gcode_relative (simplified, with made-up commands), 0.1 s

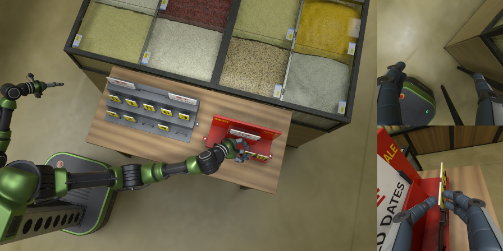R 444 -941 886, 18 -74 -65, -98 -13 -13, 13, tips 0 -16 145, 12 14 147, -12 14 146. L 531 159 661, 28 -1 -96, 59 -78 18, 126, tips 0 75 145, 12 -74 147, -12 -74 147. Base. Camera 191 -761 2210, 22 8 -97, 27 -96 -1

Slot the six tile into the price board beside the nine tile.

T1 G91 G1 X-3.4 Y15.3 Z11.6 A-0.1 B0.3 C-0.2 S13.5
